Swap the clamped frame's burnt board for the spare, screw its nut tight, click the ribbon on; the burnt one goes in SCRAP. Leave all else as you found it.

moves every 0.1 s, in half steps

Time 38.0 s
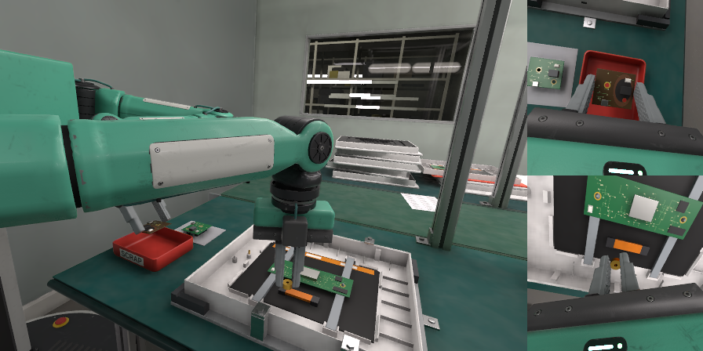C515 R512569338500600500600500497014e432516289 L446564375555579471453500412055e462519470

L494518500
hold
hold
hold
L500516502
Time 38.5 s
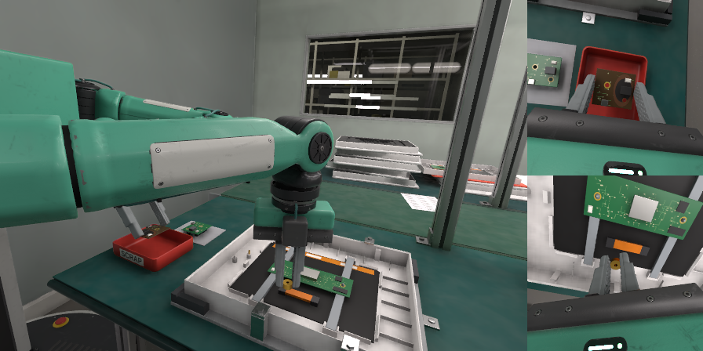C515 R512569338500600500600500497014e432516289 L446566374554579471453500412055e462521470

L502534504
L502540504
L502532504e494516504
L498524502e498508504
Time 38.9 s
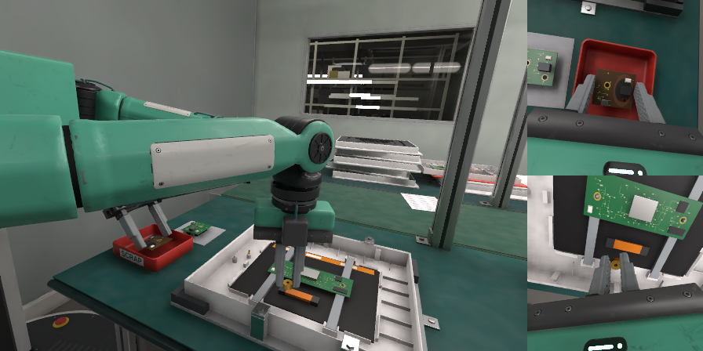C515 R512569338500600500600500497014e432516289 L446572375554579471453500412055e461525471

L498518502
L498510500
L500502500502500500510
L498500500502500500505
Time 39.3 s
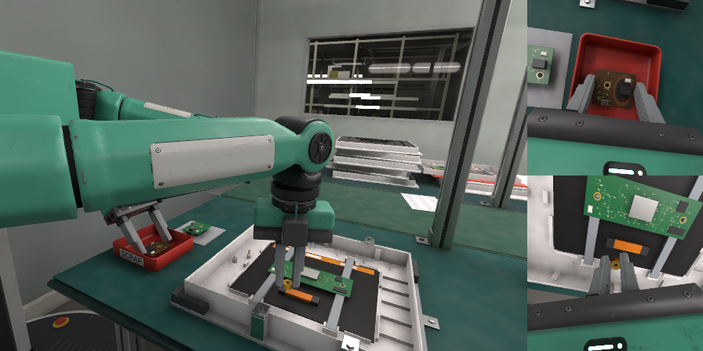C515 R512569338500600500600500497014e432516289 L446576375554579471453500412055e461526471

hold
hold
L500494502
L500470500
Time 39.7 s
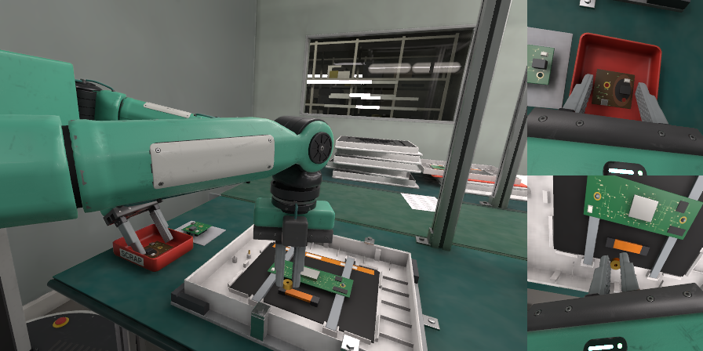C515 R512569338500600500600500497014e432516289 L446575375554579472453500412060e461526471

L500442502500500500516
L510426514500498502500
L521428535502498504500e497448546
L540452559502498506500e483456584
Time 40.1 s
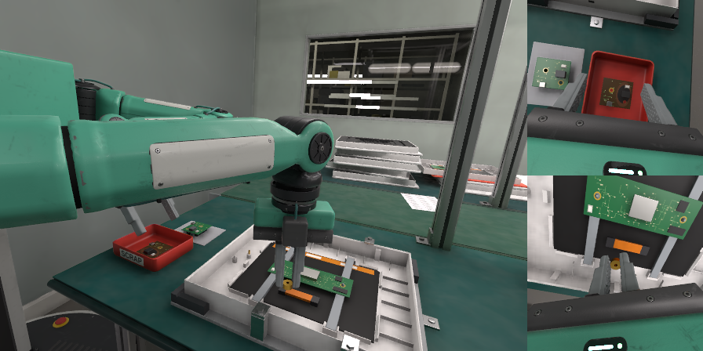C515 R512569338500600500600500497014e432516289 L449562378553580473454500411076e461518476

L554482578504496508500e471474607
L557500584504496510500e461486609
L554506580504496508500e459488601
R498498500 L536520555504498506500e468506565
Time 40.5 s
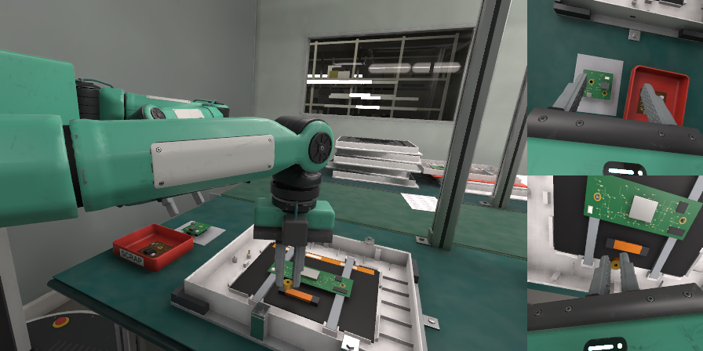C515 R512569338500600500600500497014e432516289 L459561393549584475456500410076e454513498

L519532529e481518531
L506524510e492516510
L500508502e498506502
Le502498498
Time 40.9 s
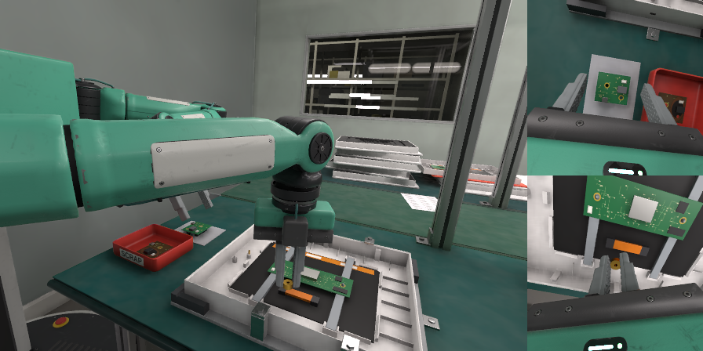C515 R512569338500600500600500497014e432516289 L463566398547585477456500410076e452515502

hold
hold
hold
hold
hold
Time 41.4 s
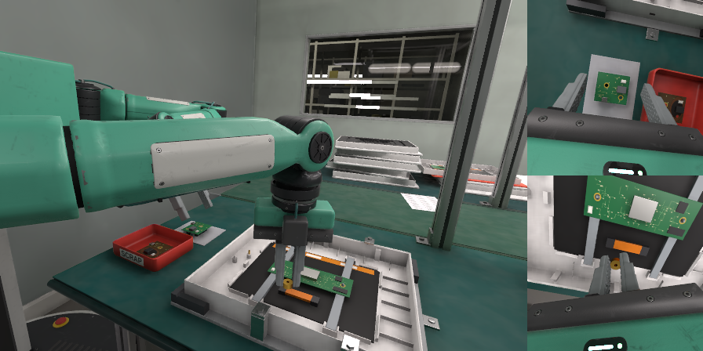C515 R512568338500600500600500497014e432516289 L463565398548585477456500410076e452515502

L498500498
hold
hold
hold
L498514500500500500491
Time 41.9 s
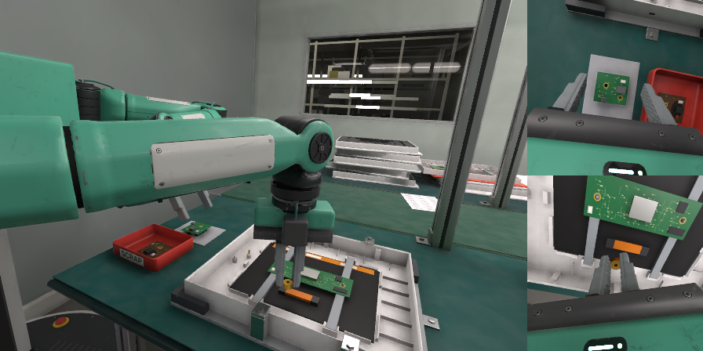C515 R512569338500600500600500497014e432516289 L463566398548585477456500410074e452515502

L500532500500498498500
L500536502
L500528502
L500520500
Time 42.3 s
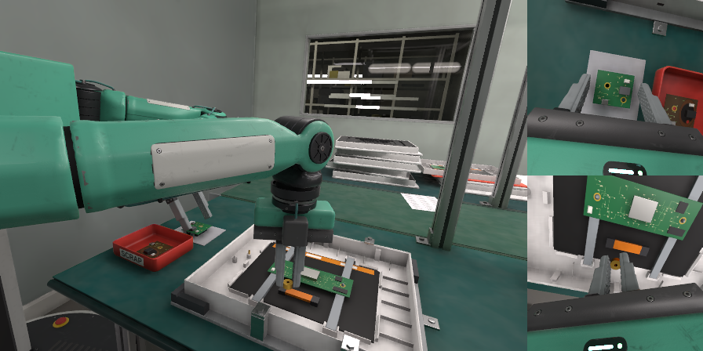C515 R512569338500600500600500497014e432516289 L463573398548585477457500410067e452519502

L498518500
L498512500
L498504500
hold
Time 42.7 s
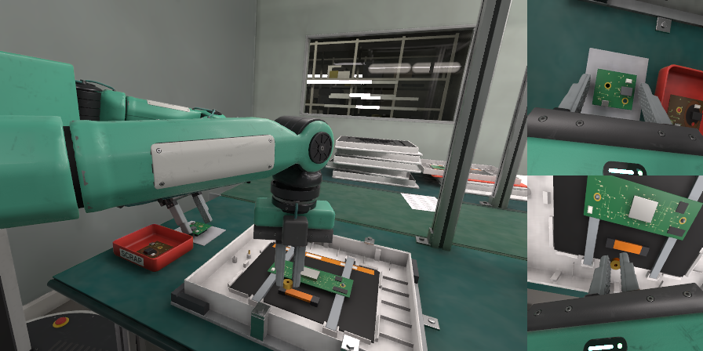C515 R512569338500600500600500497014e432516289 L463575398548585477457500410067e451521502

L498498498500500500485
L498498500
hold
L498498500500500500495
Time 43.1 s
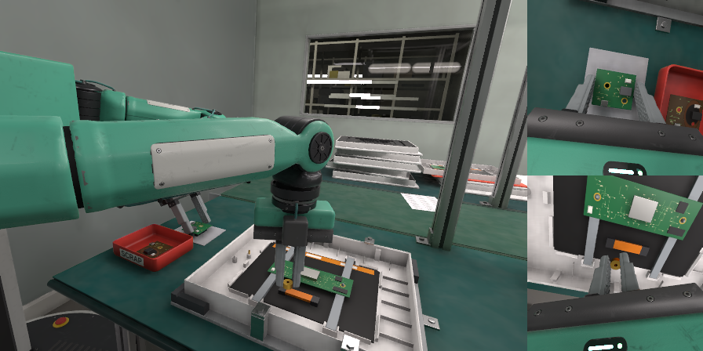C515 R512569338500600500600500497014e432516289 L463575398548585477457500410055e451521502

L498492498
L498466498
L500440496e506462498
L517426480
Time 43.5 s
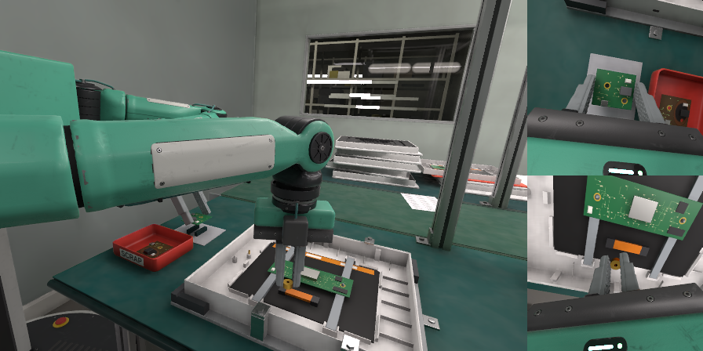C515 R512568338500600500600500497014e432516289 L464567398548585477457500410055e452517502

L537432461
L558458442
L570482428
L576496422e528498427
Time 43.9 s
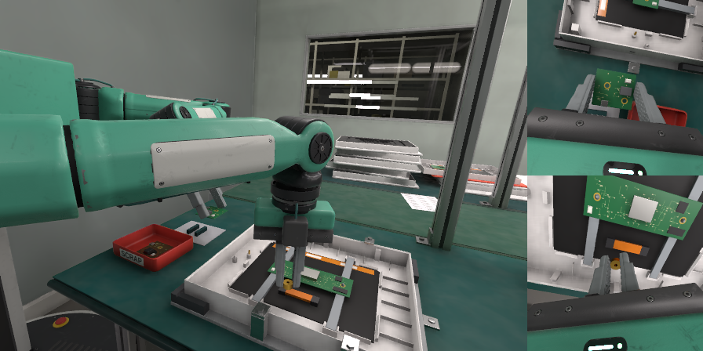C515 R512569338500600500600500497014e432516289 L476560385548585478457500410055e457512491

L576498422e526494425
L576498422
L570502428
L554514446
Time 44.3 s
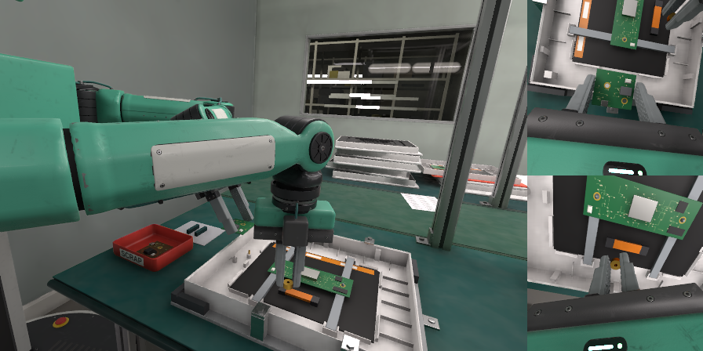C515 R512568338500600500600500497014e432517289 L492560369548585478457500410055e462512476

L531534469
L512546488
L500546498
L496528502
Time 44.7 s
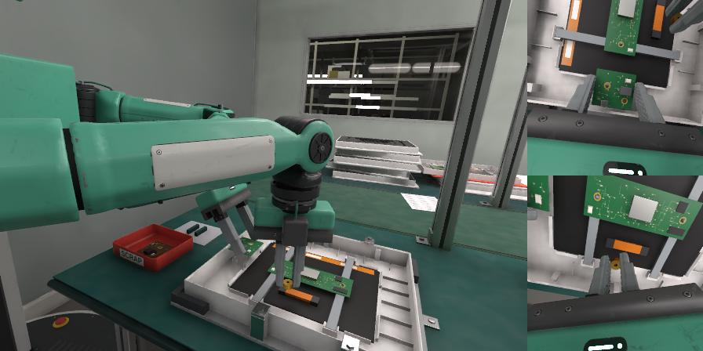C515 R512569338500600500600500497014e432517289 L495569366548585477457500410055e462517471

hold
hold
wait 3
L500498502
hold
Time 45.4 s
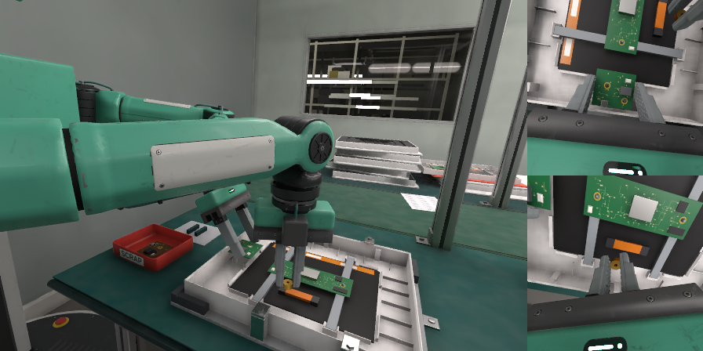C515 R512569338500600500600500497014e432517289 L495570367548585477457500410055e462518471

hold
hold
L496502500
L496508502
L496512502
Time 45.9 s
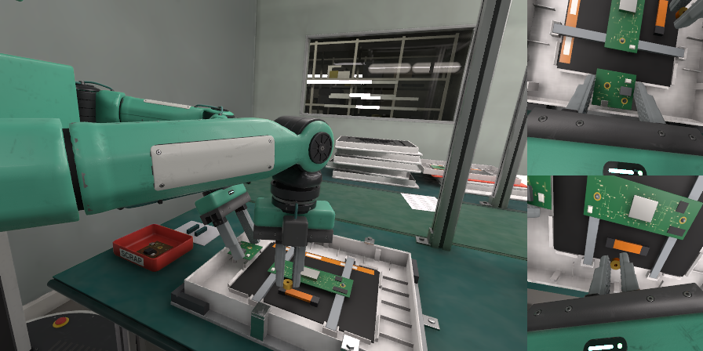C515 R512569338500600500600500497014e432517289 L495571367548585478457500410055e462518472

L498512502
L498512500
L498512500
L498508500
